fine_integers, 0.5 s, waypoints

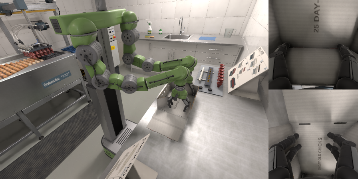R 530 43 36, 6 0 -100, -100 2 -6, 78, tips 18 -47 146, 18 47 147, -18 47 147, -18 -45 147. L 516 277 14, 0 -1 -100, -100 1 0, 126, tips 19 75 146, 18 -74 146, -18 -74 147, -18 74 147. Base. Camera 634 -604 623, -47 67 -57, 84 53 -8
53018,4267,3622,-21713,22112,-701,7849,1824,-4701,14620,1842,4748,14686,-1842,4667,14720,-1842,-4496,14719,51605,27701,1395,22067,-22303,70,12610,1851,7463,14603,1842,-7440,14607,-1842,-7359,14676,-1842,7395,14653,0,0,0

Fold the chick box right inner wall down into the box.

50769,71,10448,-21584,21870,372,7878,1825,-4712,14619,1842,4720,14686,-1842,4734,14628,-1842,-4738,14626,51509,27611,653,22125,-22301,27,11780,1853,6517,14900,1842,-6998,14783,-1842,-7367,14676,-1842,7356,14720,13,14,2
